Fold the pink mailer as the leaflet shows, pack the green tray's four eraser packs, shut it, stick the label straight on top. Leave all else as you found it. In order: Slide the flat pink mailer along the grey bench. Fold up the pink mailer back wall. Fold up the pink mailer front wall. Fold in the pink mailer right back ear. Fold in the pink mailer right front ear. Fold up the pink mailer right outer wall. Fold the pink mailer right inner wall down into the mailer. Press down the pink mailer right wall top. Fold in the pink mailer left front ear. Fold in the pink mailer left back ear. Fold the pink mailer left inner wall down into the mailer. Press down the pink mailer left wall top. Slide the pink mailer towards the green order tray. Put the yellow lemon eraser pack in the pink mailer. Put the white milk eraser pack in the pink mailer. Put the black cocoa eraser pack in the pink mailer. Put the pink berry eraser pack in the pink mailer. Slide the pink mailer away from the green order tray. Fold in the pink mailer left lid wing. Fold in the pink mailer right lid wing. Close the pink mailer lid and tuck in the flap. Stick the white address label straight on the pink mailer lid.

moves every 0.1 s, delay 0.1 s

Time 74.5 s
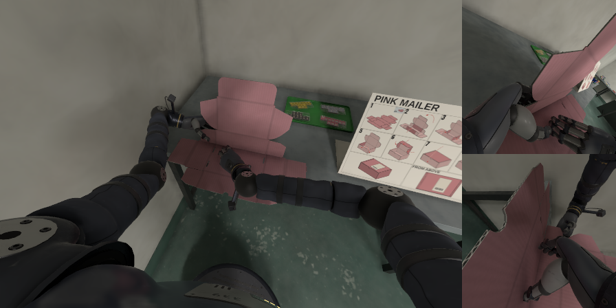C551 R505644357537563568414494551093t514493624i522601625m504600625r488601622l472599605e582593287 L481630381572532438440482422056t515489625i521417625m504419625r487418622l472415609e441607315 E516551

Rt519507501i503493502
Rt519508501 L500502502m500499500
L500502503
Ri503492502 Li500502500
L500502502
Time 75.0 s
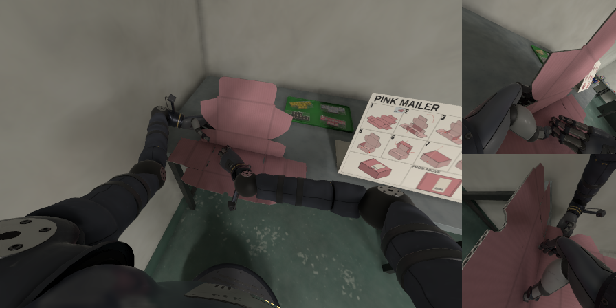C551 R505644357537563568414495551093t514493624i522601625m504600625r488601622l472599605e582593287 L481630381572531438440482422057t515489625i521417625m504418625r487417621l472415609e441606315 E516551

hold
Rt520509501
Ri503492502 L501504507497498502500t500499500l500501500
L505510518491494504500
Ri502491502 L505512520490493504500
